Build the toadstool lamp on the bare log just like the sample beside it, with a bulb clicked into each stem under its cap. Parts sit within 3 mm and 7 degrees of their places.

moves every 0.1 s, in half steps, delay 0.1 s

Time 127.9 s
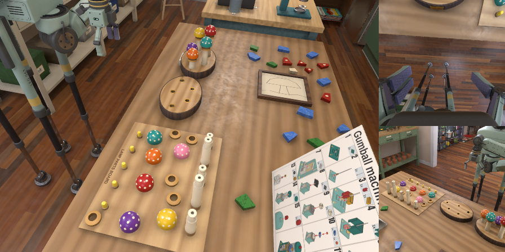C546 R431618466500600500484500401120e429582553

hold
R500494500
R500480500e500482500
R500466500e500464500
R500460500e502456501
R500468500e502464501
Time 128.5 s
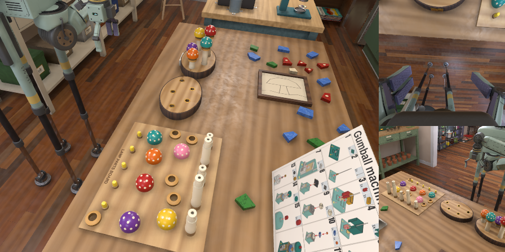C546 R431611466500600500484500401120e429576553

R500484500e500482500
hold
hold
R500498500
hold
hold
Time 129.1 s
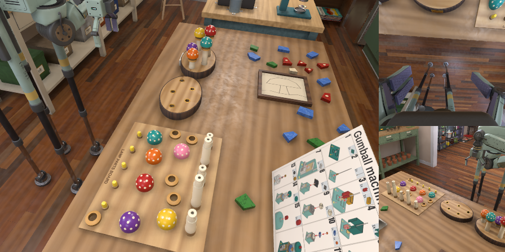C546 R431609466500600500484500401120e429574553

B501498500
B502494500
B504488500
B507483500
B509478500
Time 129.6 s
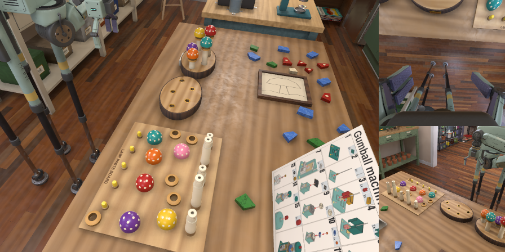C546 R432609463500600500484500401120e430574550

B511474500
B512469500
B514465500
B515462500
B517459500
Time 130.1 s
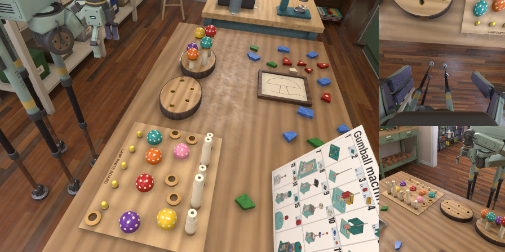C546 R435609447500600500484500401120e433574536

B517457500
B517456501
B517456501
B518455500
B518457500
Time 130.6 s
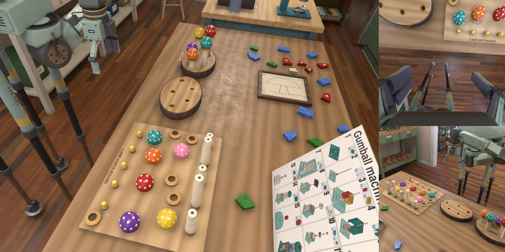C546 R441609423500600500485500401120e438574512

B517458500
B516459500
B515462500
B514464500
B513467500
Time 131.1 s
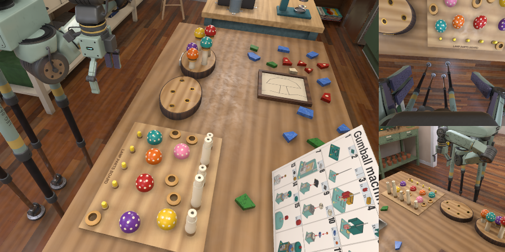C546 R446609401500600500485500401120e444574489

B511472500
B510477500
B507482500
B505486500
B503492500
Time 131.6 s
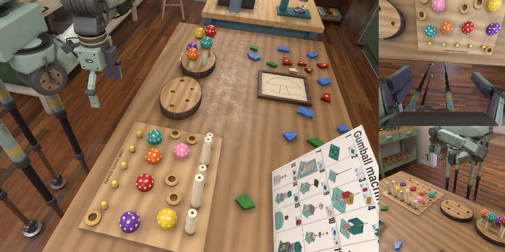C546 R449609388500600500485500401120e447574475

hold
hold
hold
hold
hold
hold
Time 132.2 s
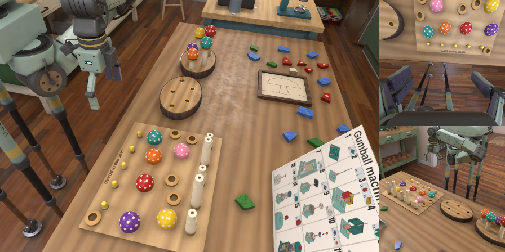C546 R449609386500600500485500401120e447574473

R520498501500500500460
R540498502500500500460
R567510504500502500460
R583524504500502500460
R595534505500502500460e522528495
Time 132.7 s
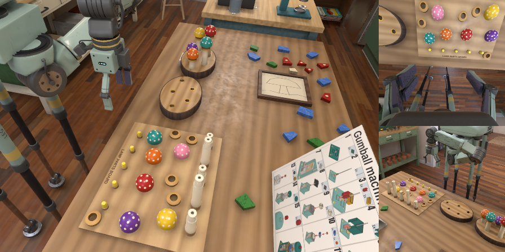C546 R460610387500600500484500401101e450576472

R598540504501502498460
R598540504500502497460
R597542506500502497460
R598542504500502497467
R598542504500502497500e516506484
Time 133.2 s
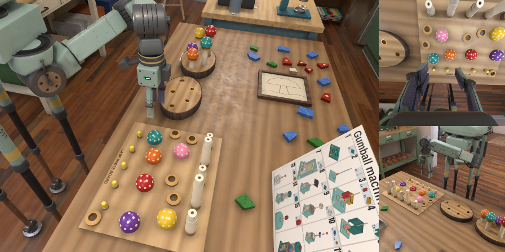C546 R485621388499600500482500402055e456585470

R598542504500502497500e510490482
R600540506500502497500e517500480
R598542504500502497500e526518475
R598546504500502497500
R593550505500502497500
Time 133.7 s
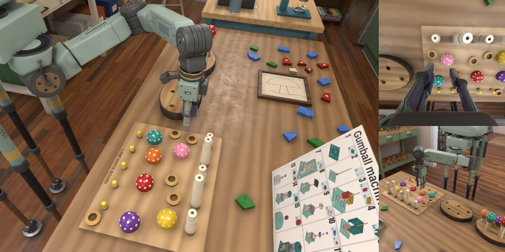C546 R510632389499600500480500402036e462588465

R583552504500502497500
R561552502500502497500
R538546501
R518534500
R506518500
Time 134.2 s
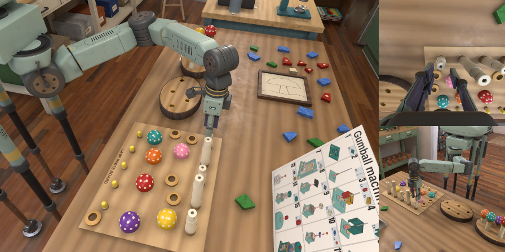C546 R526645390499600500479500402036e468595459

R500506500
hold
hold
R500500500
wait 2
R499522502500500500493
R500544503
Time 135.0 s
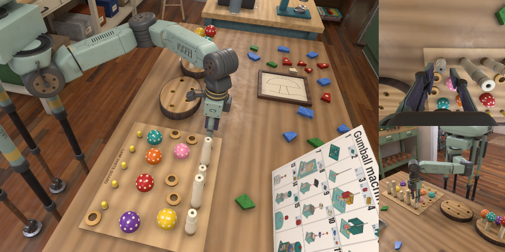C546 R526646390500600500479500402036e469596459

R500548503
R500534500
R500518500
hold
hold
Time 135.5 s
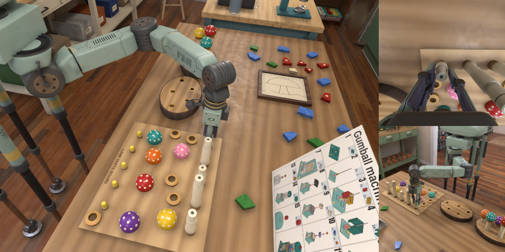C546 R526655391500600500479500402029e469601460

hold
R500500500500500500484
hold
hold
hold
hold
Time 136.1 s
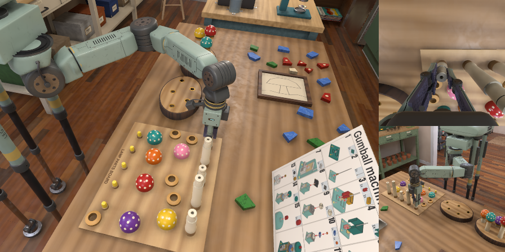C546 R526655391500600500479500402021e469601460

hold
hold
hold
R500488500
R500464500
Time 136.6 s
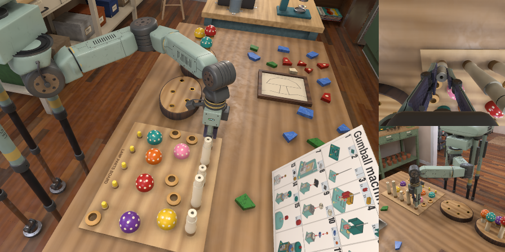C546 R526655391500600500479500402020e469601460

R491452516
R478456544500498500500
R465468573499496502500
R458480587499494502500
R455488590502492501500
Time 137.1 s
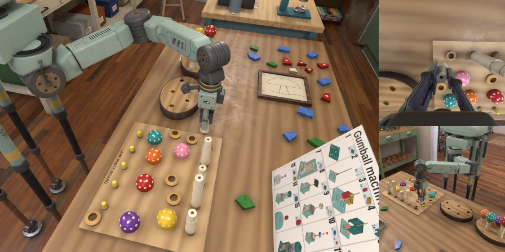C546 R521645401500600499481500402020e463596467

R455492593502492501500
R455494593500494503500
R453494596499494502500
R454494595500492500500
R454494595502492501500
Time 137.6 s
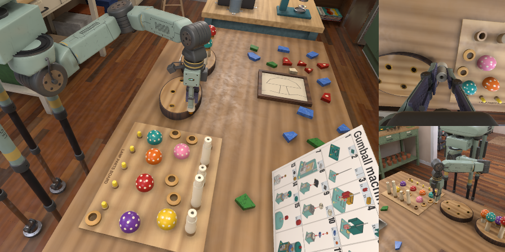C546 R509643426501600499487499401020e446597485

R455496593502494501500
R455496593502494501500
R455496593502492501500
R454498592500492503500
R461506580
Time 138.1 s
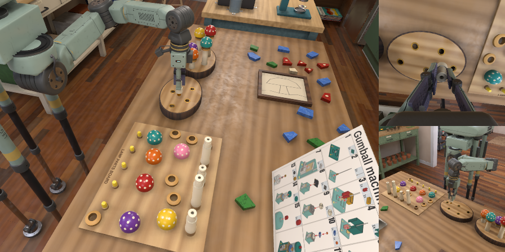C546 R498642450500600500494500400020e425598497

R471514562500496500500
R483518535
R491518516
R497514503
R500508500
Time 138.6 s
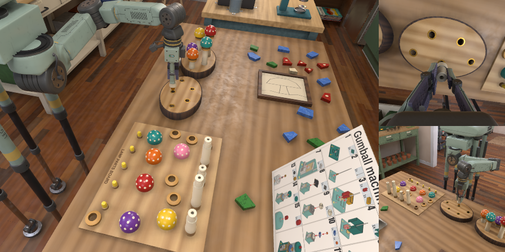C546 R492646461500600500496500400020e413602501

hold
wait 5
R500508500
R502516501
R502526501
R500528500
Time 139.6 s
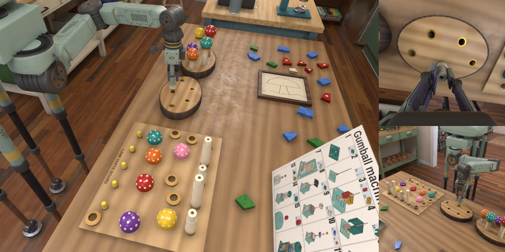C546 R492648461500600500496500400020e413603501

R500524500
R500518500
R500510500
hold
hold
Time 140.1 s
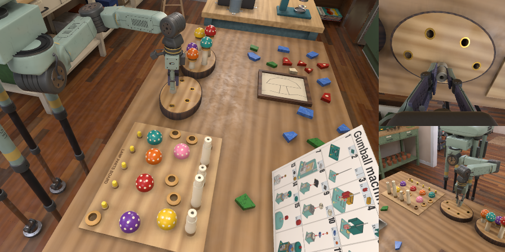C546 R492653461500600500496500400020e412606501

R500502500500500500510
R500502500500500500509
hold
hold
hold
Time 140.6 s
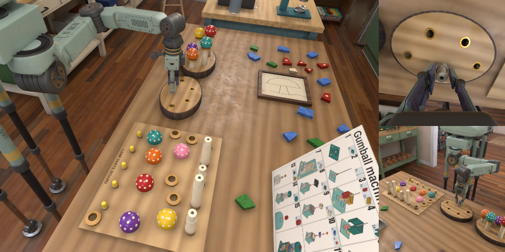C546 R492654461500600500496500400030e412606501

hold
hold
hold
hold
R500476500500500500527
R500448497
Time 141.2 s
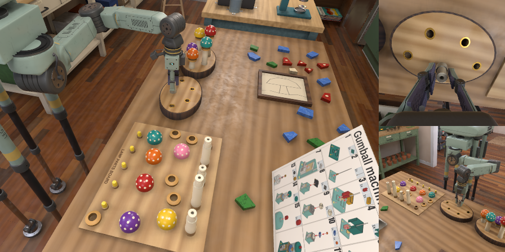C546 R492653461500600500496500400029e412606501

R502428486500502500500
R503426469500504500500e516436484
R506448440500506500500e524426478
R507476414500508500500e538448477
R507508401499510502500
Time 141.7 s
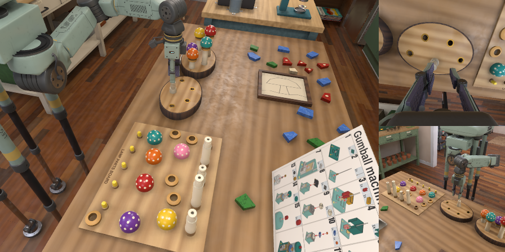C546 R493638450500600500492500400043e418591497

R507524401499508502500
R507534404500508500500
R507536401500508500500
R509540403498508499500
R507540404498508499500
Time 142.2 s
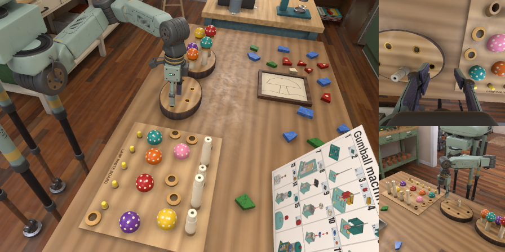C546 R495645427500600501485501401056e431592492

R506540409500508500500
R507540414500508500500
R506540434498506499500
R502536454497504500500
R501528477
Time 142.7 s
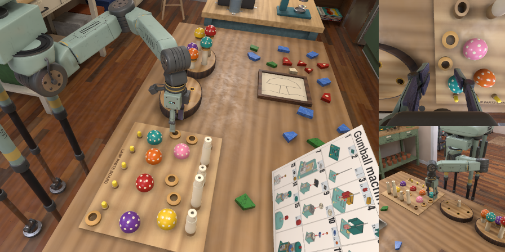C546 R497655406500600500479500402056e447594483

R501516493
hold
R502502501
hold
hold
hold
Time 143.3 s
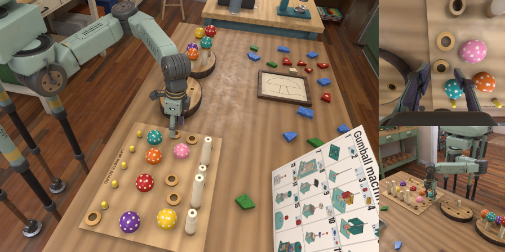C546 R497658404500600500479500402056e450596481

R499516502500500500493
R500530503
R500534503
R500524500
R500512500
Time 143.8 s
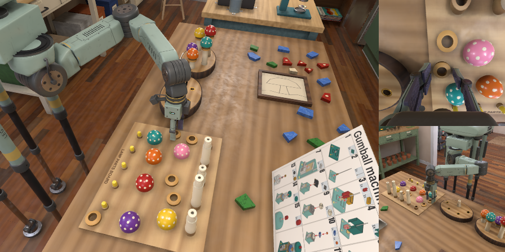C546 R497664405499600500479500402049e450599482

R500504500
hold
hold
R500500500500500500483
hold
hold
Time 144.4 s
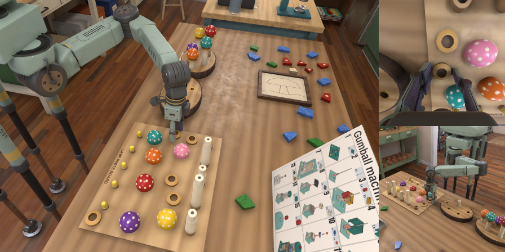C546 R497665405500600500479500402046e450600482

hold
hold
hold
R500498500
R500492500
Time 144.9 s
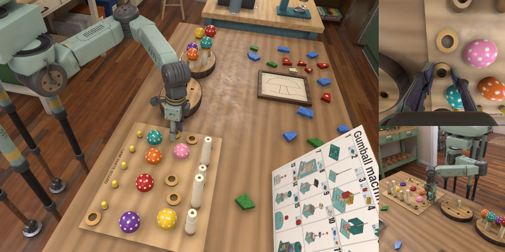C546 R497665405500600500479500402040e450600482

R500482503
R499464520501498498500
R498450540501496498500
R494446569500494500500
R491450592500492500500
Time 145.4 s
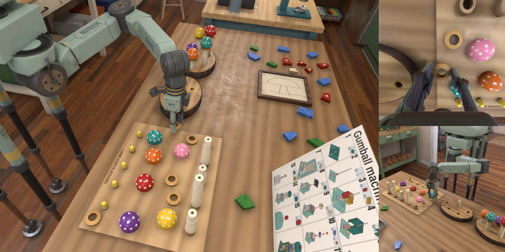C546 R496657410500600500480500402039e446596484

R489456606500490497500
R488462610499490492500
R488466610499490489500
R488466610499490489500e402498535
R488468610501490490500
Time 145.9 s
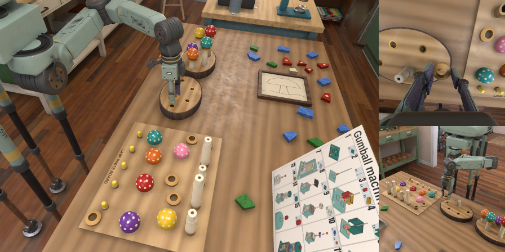C546 R494646438507600499489500401039e424595496

R488474605501490490500
R489488590501492490500
R493500567499494489500
R496510536501498493500
R498514512
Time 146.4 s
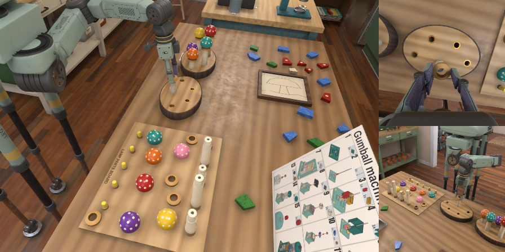C546 R491642461516599499496499400039e403598502

R500512500
hold
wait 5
R500502500
R500504500
R498508499498500499500
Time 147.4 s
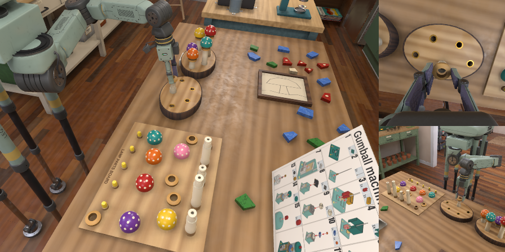C546 R491644461517599499496500400039e401599502

R498508499
R503508500
R506504500
R507502498500500503500
R506502500501500508500
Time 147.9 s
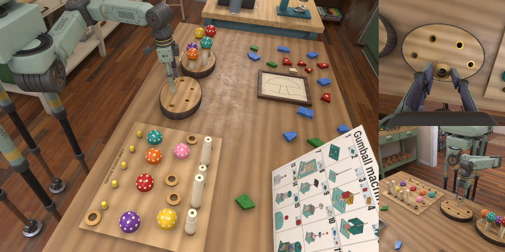C546 R491646461517599499496499400039e401600502

R503504500501500514500
R503506500501500517500
R502506501501500517500
R500506500500500516500
R500508500501500511500
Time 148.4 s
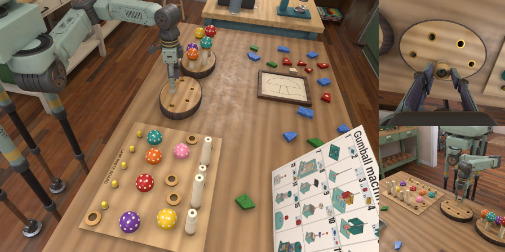C546 R492647461505600499496500400039e408598501

R501510498500500506500
R500512500
R500512500
R500512500
R500512500
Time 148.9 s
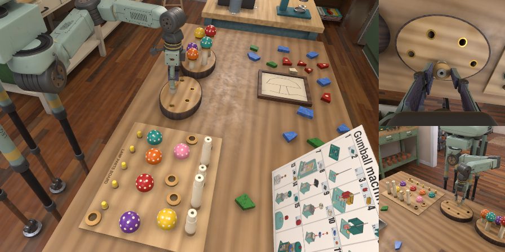C546 R492650461500600500496500400039e411598501

R500512500
R500510500
R500510500
R500512500
R500510500
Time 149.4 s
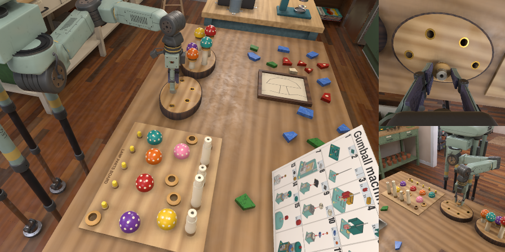C546 R492652461500600500496500400039e411599501

hold
hold
R500502500500500500512
hold
hold
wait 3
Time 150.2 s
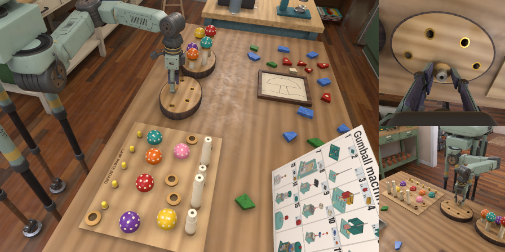C546 R492653461500600500496500400041e411600501

hold
hold
hold
hold
R500474500500500500476
R500448497502500501500
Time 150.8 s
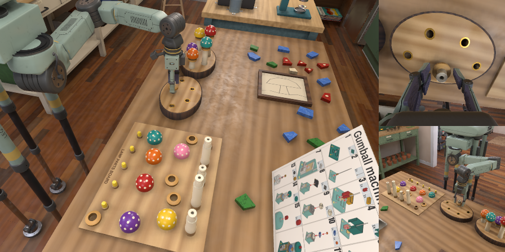C546 R492653461500600500496500400052e411600501

R494426485502502501500
R486422470
R477438444500504500500
R468466420500506500500
R462494405500506500500e517480489
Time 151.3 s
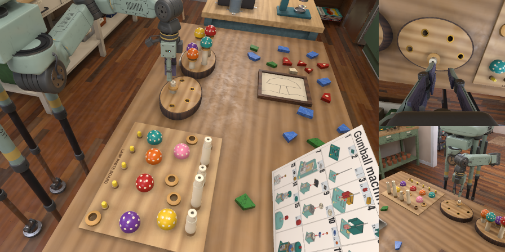C546 R489636453500600500493500400028e412591499

R462512402499506502500e519482490
R461522404499506502500
R462526405499506502500
R461526404497506500500
R461526404497506500500
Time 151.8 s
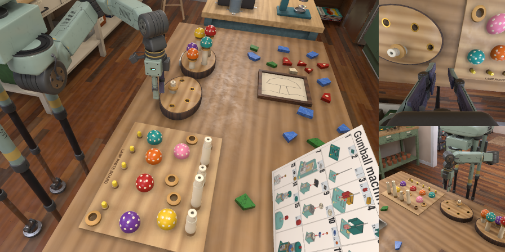C546 R478641425500600501487501401028e421587495

R461526404499506502500
R462526405499506502500e561480465
R462526405498506499500e568488460
R461526404498506499500e584516459
R462528405497506500500e589522450
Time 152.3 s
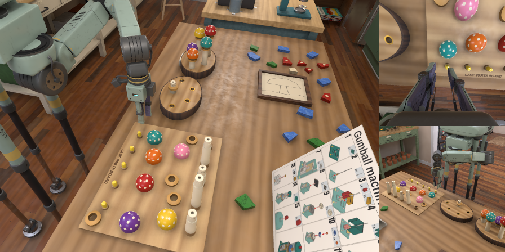C546 R468647403501600501483501402028e434584488

R465530411499506502500
R470532430
R479532451498504499500
R492524475497502500500
R498516490
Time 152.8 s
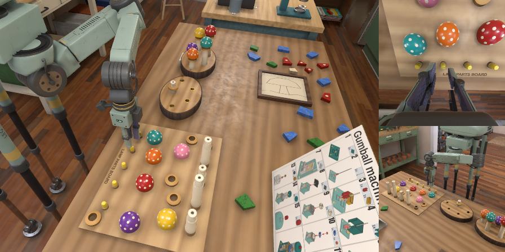C546 R461655385500600501479501402028e452585475

hold
hold
R499500502
hold
hold
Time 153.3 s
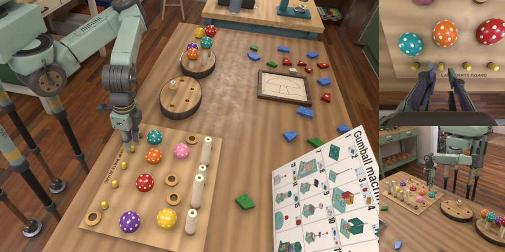C546 R461656384500600500479500402028e454586474

hold
R502516501500500500493
R502530504
R500532503
R500522500
R500512500
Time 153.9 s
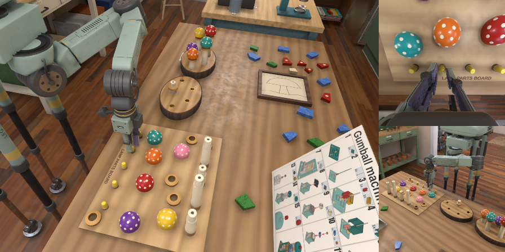C546 R461661385500600500479500402021e454588474

hold
hold
R500500500
R500500500500500500479
hold
hold
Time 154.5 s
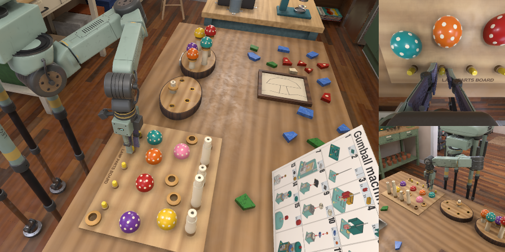C546 R461662385500600500479500402020e455589474

hold
hold
hold
hold
hold
